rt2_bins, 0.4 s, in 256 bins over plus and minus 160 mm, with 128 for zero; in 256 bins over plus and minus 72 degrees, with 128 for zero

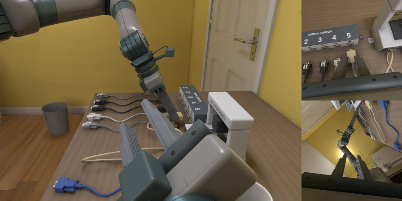R 554 -69 225, -37 93 0, -66 -26 -71, 36. L 601 316 43, 48 9 -87, 18 -98 -1, 31. Camera 605 -336 373, -11 91 -40, 99 13 0

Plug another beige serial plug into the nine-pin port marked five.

0 128 128 128 128 128 128 184 133 128 126 128 128 128 253
